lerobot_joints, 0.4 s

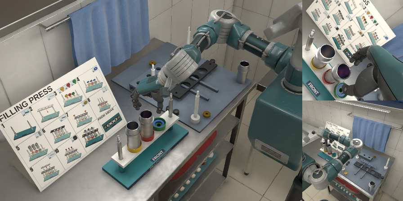R joints 96 6 -81 109 62 -93 81, 436 180 220, 0 -2 -100, 94 34 0, 57, tips 15 11 125, 24 83 125, 7 83 125, -10 40 65, -21 40 59. Torso joints 638. Base. Camera -121 808 1036, 48 -55 -68, -76 -65 -1
{"j1.pos": 95.9, "j2.pos": 5.7, "j3.pos": -81.4, "j4.pos": 108.9, "j5.pos": 61.7, "j6.pos": -92.8, "j7.pos": 80.9, "grip.pos": 59, "thumb_x.pos": 15.1, "thumb_y.pos": 11.2, "thumb_z.pos": 124.6, "index_x.pos": 23.5, "index_y.pos": 82.7, "index_z.pos": 125.4, "middle_x.pos": 6.8, "middle_y.pos": 82.9, "middle_z.pos": 125.4, "ring_x.pos": -9.8, "ring_y.pos": 40.4, "ring_z.pos": 65.4, "little_x.pos": -21.2, "little_y.pos": 39.8, "little_z.pos": 58.6, "t1.pos": 637.7, "forward.pos": 0.0, "left.pos": 0.0, "turn_left.pos": 0.0}

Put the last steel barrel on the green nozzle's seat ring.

{"j1.pos": 95.5, "j2.pos": 23.6, "j3.pos": -77.5, "j4.pos": 120.4, "j5.pos": 67.8, "j6.pos": -86.8, "j7.pos": 67.2, "grip.pos": 60, "thumb_x.pos": 15.2, "thumb_y.pos": 10.8, "thumb_z.pos": 124.6, "index_x.pos": 23.5, "index_y.pos": 83.1, "index_z.pos": 125.4, "middle_x.pos": 6.7, "middle_y.pos": 83.3, "middle_z.pos": 125.4, "ring_x.pos": -9.9, "ring_y.pos": 40.5, "ring_z.pos": 64.9, "little_x.pos": -21.3, "little_y.pos": 38.8, "little_z.pos": 59.5, "t1.pos": 636.9, "forward.pos": 0.1, "left.pos": -0.1, "turn_left.pos": 0.0}
